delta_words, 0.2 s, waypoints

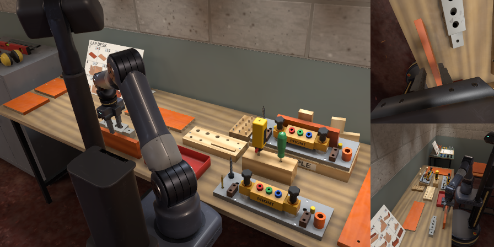R -363 778 1194, 0 100 0, 59 0 81, 34. Base. Camera 899, -5 55 84, 100 9 0

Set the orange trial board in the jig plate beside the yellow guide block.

R right 1 down 14 away 1 ccw 1 B500500500
